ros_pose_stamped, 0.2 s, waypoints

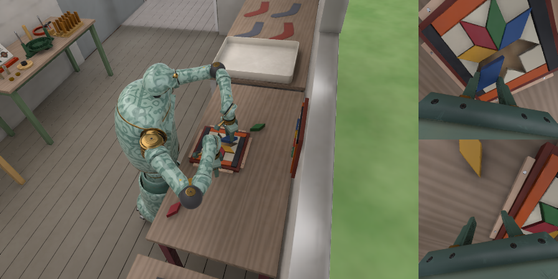R 371 -219 59, 0 0 -100, -26 97 0, 56. L 459 -12 79, -1 1 -100, -46 89 1, 37. Base. Camera 442 -1083 1242, -6 67 -74, 100 -1 -9
right_pose: {position: {x: 0.3709, y: -0.2191, z: 0.0588}, orientation: {x: 0.131, y: -0.991, z: 0.000, w: 0.002}}
right_gripper: {position: 0.0561}
left_pose: {position: {x: 0.4592, y: -0.0116, z: 0.0787}, orientation: {x: 0.234, y: -0.972, z: -0.006, w: 0.001}}
left_gripper: {position: 0.0371}
base: {forward: 0.0000, left: 0.0000, turn_left: 0.000}

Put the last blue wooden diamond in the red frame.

right_pose: {position: {x: 0.3708, y: -0.2189, z: 0.0589}, orientation: {x: 0.130, y: -0.991, z: 0.000, w: 0.002}}
left_pose: {position: {x: 0.4605, y: -0.0181, z: 0.0772}, orientation: {x: 0.230, y: -0.973, z: -0.006, w: 0.002}}
left_gripper: {position: 0.0312}
base: {forward: 0.0001, left: 0.0000, turn_left: 0.000}
